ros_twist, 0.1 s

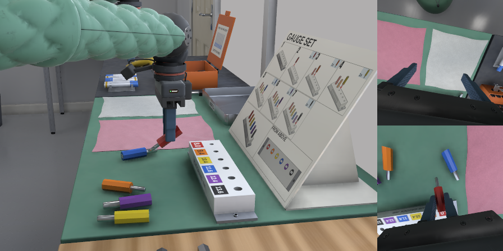R 731 -196 69, -2 0 -100, -10 99 0, 20. L 643 221 180, 0 0 -100, 0 100 0, 110. Base. Camera 692 -1043 362, 9 95 -31, 100 -10 0

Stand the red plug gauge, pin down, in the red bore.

right_twist: {linear: {x: 0.043, y: 0.013, z: 0.036}, angular: {x: 0.07, y: -0.70, z: -0.03}}
right_gripper: {position: 0.000}
left_twist: {linear: {x: 0.000, y: 0.000, z: 0.000}, angular: {x: 0.00, y: 0.00, z: 0.00}}
left_gripper: {position: 0.110}
cmd_vel: {linear: {x: 0.000, y: 0.000}, angular: {z: 0.00}}
